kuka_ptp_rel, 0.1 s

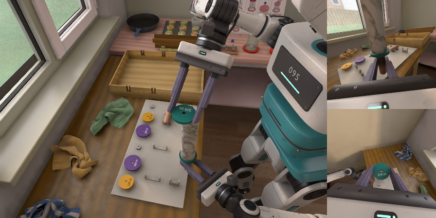R joints 108 19 -75 98 -92 74 35, 489 83 393, 42 49 -76, 76 -65 0, 61. L joints -5 20 -10 109 86 -49 113, 457 46 86, 48 -86 -18, -87 -48 0, 27. Torso joints 388. Base. Camera 582 450 808, -8 -68 -73, -99 14 -3

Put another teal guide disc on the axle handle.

R: PTP_REL {A1 -0.05, A2 0.92, A3 0.18, A4 1.39, A5 0.10, A6 0.15, A7 0.50}
R: GRIP(48.6)
L: GRIP(13.9)
